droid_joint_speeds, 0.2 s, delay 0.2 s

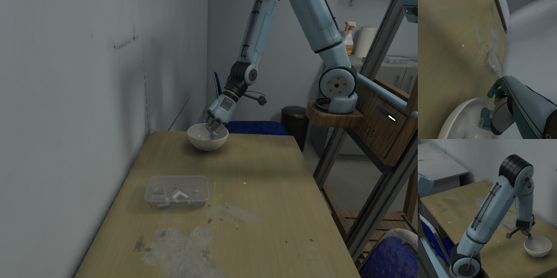R joints 23 27 38 140 -33 -20 -49, 685 98 85, 46 -9 -88, 16 99 -2, 15, tips 17 26 107, 17 67 108, 6 44 66, -10 42 59, -22 41 53. Torso joints 536. Camera 661 990 524, 3 -89 -45, -100 -5 2

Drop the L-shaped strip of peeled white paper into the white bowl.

[-0.01, 0.10, -0.15, 0.04, 0.06, -0.26, -0.16, 0.87, 0.000, 0.000, 0.000, 0.000, 0.000, 0.000, 0.000, 0.000, 0.000, 0.000, 0.000, 0.000, 0.000, 0.000, 0.000, 0.000]
